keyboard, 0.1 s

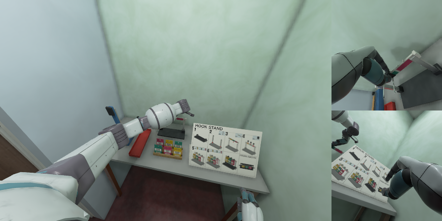R 358 621 229, 35 51 79, 20 -86 47, 15, tips 21 33 153, 23 83 154, 8 54 93. L 61 551 800, -40 89 23, -14 19 -97, 3, tips 22 -41 153, 25 -73 156, 9 -56 78. Base. Head 23 32. Camera 744, 0 53 85, 100 0 0

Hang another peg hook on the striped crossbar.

L> z8 thumb 0 4 0 index 0 -4 -1 middle 0 1 4
